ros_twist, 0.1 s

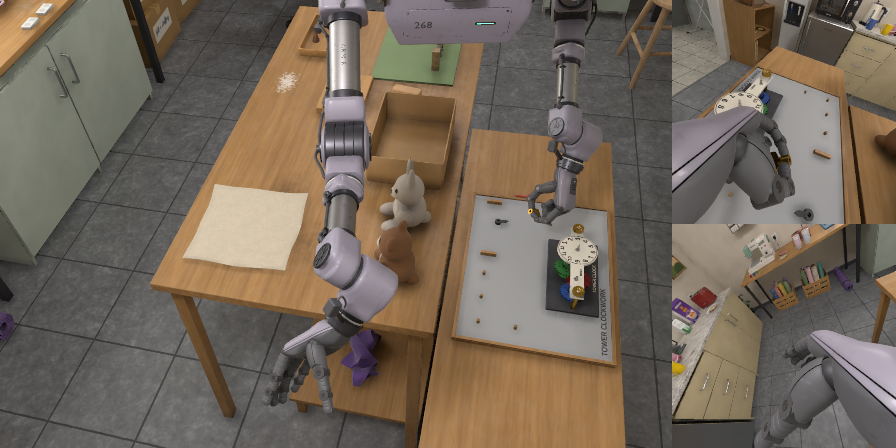R 774 -276 354, 87 -8 -49, -31 -86 -40, 96, tips 15 -12 123, 26 105 124, 5 106 125, -16 106 122, -40 102 103. L 127 218 98, 3 -71 -71, -89 -34 30, 1, tips 15 -34 108, 22 -55 109, 5 -45 63, -12 -43 56, -28 -40 51. Base. Camera 1245 -127 1305, -67 -9 -74, -6 100 -6

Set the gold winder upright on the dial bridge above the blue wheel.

right_twist: {linear: {x: 0.000, y: 0.000, z: 0.000}, angular: {x: 0.00, y: 0.00, z: 0.00}}
right_gripper: {position: 0.096}
right_thumb: {thumb_x: 0.000, thumb_y: 0.000, thumb_z: 0.000}
right_index: {index_x: 0.000, index_y: 0.000, index_z: 0.000}
right_middle: {middle_x: 0.000, middle_y: 0.000, middle_z: 0.000}
right_ring: {ring_x: 0.000, ring_y: 0.000, ring_z: 0.000}
right_little: {little_x: 0.000, little_y: 0.000, little_z: 0.000}
left_twist: {linear: {x: 0.059, y: 0.022, z: 0.074}, angular: {x: -0.57, y: 0.40, z: 0.16}}
left_gripper: {position: 0.000}
left_thumb: {thumb_x: 0.000, thumb_y: 0.000, thumb_z: 0.000}
left_index: {index_x: 0.000, index_y: 0.000, index_z: 0.000}
left_middle: {middle_x: 0.000, middle_y: 0.000, middle_z: 0.000}
left_ring: {ring_x: 0.000, ring_y: 0.000, ring_z: 0.000}
left_little: {little_x: 0.000, little_y: 0.000, little_z: 0.000}
cmd_vel: {linear: {x: 0.000, y: 0.000}, angular: {z: 0.00}}
